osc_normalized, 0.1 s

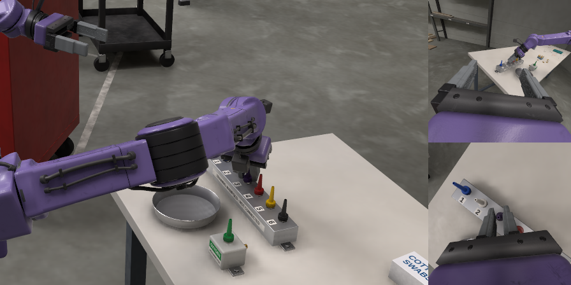R 660 -3 60, 37 37 -85, 72 -69 1, 19. L 426 358 242, 74 -67 -10, -67 -74 0, 94. Camera -23 -1131 819, 41 78 -47, 90 -43 8

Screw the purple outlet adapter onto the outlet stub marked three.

[-0.002, -0.004, 0.006, -0.002, -0.002, -0.217, 1.00, 0.000, 0.000, 0.000, 0.000, 0.000, 0.000, -1.00]
